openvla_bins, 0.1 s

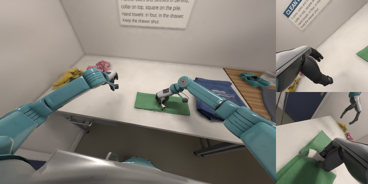R 159 74 663, -2 64 77, -99 -12 7, 5, tips 14 27 124, 21 47 124, 3 48 125. L -152 -55 601, 2 47 88, -10 88 -46, 70, tips 15 -4 124, 21 -89 125, 4 -89 126. Base. Head 10 50. Camera 1396, 0 -64 -77

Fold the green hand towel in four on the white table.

128 123 122 128 129 128 0 128 128 128 128 128 128 128 128 128 128 128 128 128 128 128 187 128 128 128 128 128 128 128 128 128 128 128 128 128 128
